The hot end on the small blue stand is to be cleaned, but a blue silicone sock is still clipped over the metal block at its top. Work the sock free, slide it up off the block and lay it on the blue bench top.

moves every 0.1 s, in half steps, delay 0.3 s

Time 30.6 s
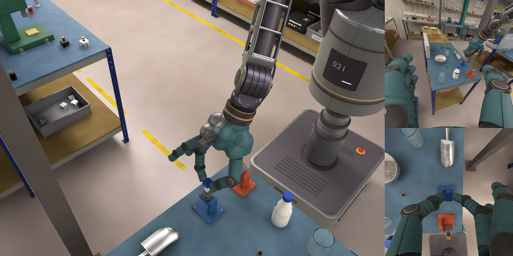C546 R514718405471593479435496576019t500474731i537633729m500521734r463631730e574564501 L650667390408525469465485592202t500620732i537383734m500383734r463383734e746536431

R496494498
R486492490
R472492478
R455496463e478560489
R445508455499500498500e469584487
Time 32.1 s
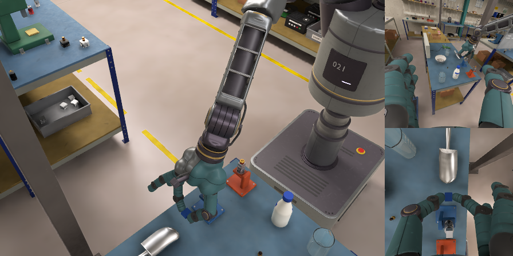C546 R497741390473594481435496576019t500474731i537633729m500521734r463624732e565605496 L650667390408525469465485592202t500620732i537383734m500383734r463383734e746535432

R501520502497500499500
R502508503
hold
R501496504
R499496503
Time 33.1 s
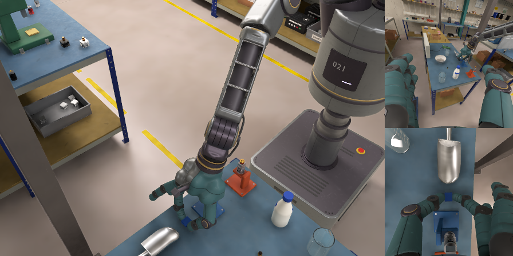C546 R497751390473594480435497576019t500474731i537633729m500521734r463624732e566615495 L650667390408525469465485592202t500620732i537383734m500383734r463383734e746535432

Rt500499500m500501500
Rt500498500m500501500
Rm500501500
R502494503t500497500m500502500
R502480503t500491500i500512493m500509500r500515493
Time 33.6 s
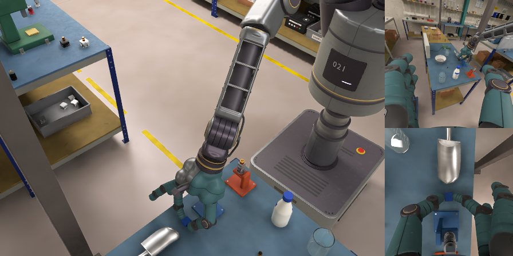C546 R497751390473594480435497576022t500473731i537633729m500523735r463624732e566615495 L650667390408525469465485592202t500620732i537383734m500383734r463383734e746535432

R502464503t500486500i500518489m500514500r500526485e507478495
R505436507t500483500i500516489m500517500r500526485
R510418510t500484500i500512491m500516500r500522485
R512402514t500490500i500512491r500514489
R516402516i500512490r500508493
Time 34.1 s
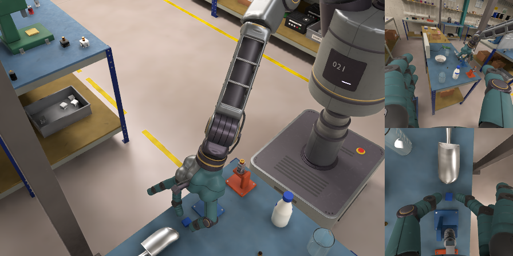C546 R497747390472594479435498576044t500462731i537646721m500534735r463644722e566611495 L650667390408525469465485592202t500620732i537383734m500383734r463383734e746535432

R520402515i500508493r500505496
R521408517i500504496e508432512
R519426516i500504496r500501499
R513448513i500505496
R507474510
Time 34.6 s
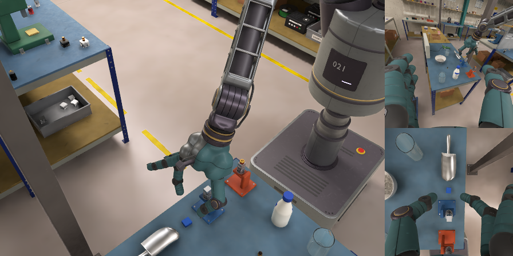C546 R501724393472593478435498576069t500449732i537661710m500547735r463664707e565587499 L650667390408525469465485592202t500620732i537383734m500383734r463383734e746536431

Ri500503497
hold
hold
hold
hold
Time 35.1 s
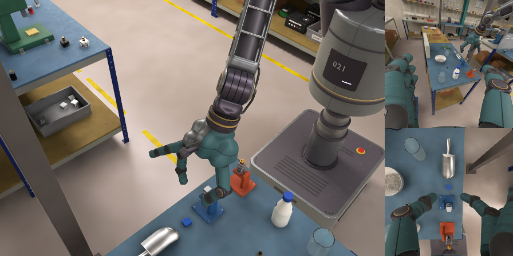C546 R503715395472594479435497576070t500449732i537664706m500547735r463664707e566577502 L650667390408525469465485592202t500620732i537383734m500383734r463383734e746536431

hold
hold
hold
hold
hold
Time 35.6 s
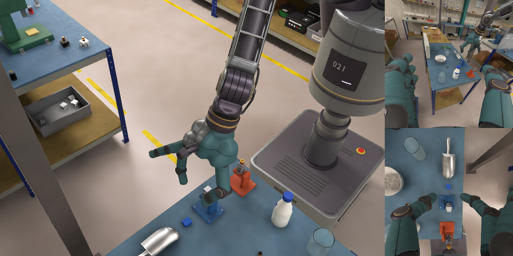C546 R503715395473594480435497576070t500449732i537664706m500547735r463664707e566577502 L650667390408525469465485592202t500620732i537383734m500383734r463383734e746535432

hold
hold
hold
hold
hold
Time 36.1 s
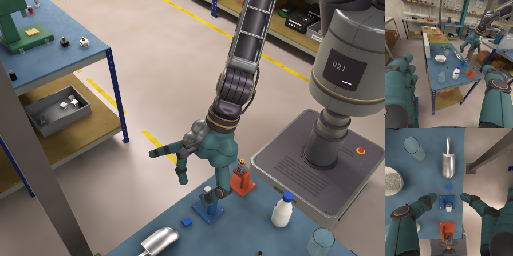C546 R503715395473594480435497576070t500449732i537664706m500547735r463664707e566577502 L650667390408525469465485592202t500620732i537383734m500383734r463383734e746535432

done
